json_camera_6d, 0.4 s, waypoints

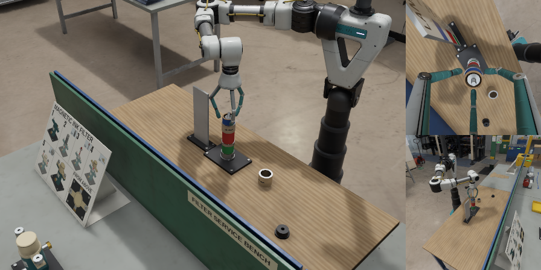R 100 -68 1642, 1 79 61, 95 19 -26, 63, tips 0 -38 199, 32 19 199, -33 19 199. Base. Camera 1968, -1 -80 -60
{"arm": {"position": [0.100, -0.068, 1.642], "rotation": [0.322, -0.577, 0.751, 0.947, 0.188, -0.262], "gripper": 0.063, "thumb": [0.000, -0.038, 0.199], "index": [0.032, 0.019, 0.199], "middle": [-0.033, 0.019, 0.199]}, "base": [0.000, 0.000, 0.000]}

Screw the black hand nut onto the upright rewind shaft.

{"arm": {"position": [0.104, -0.093, 1.613], "rotation": [0.150, -0.601, 0.785, 0.989, 0.082, -0.126], "gripper": 0.064, "thumb": [0.000, -0.038, 0.199], "index": [0.033, 0.019, 0.199], "middle": [-0.033, 0.019, 0.199]}, "base": [0.000, 0.000, 0.000]}
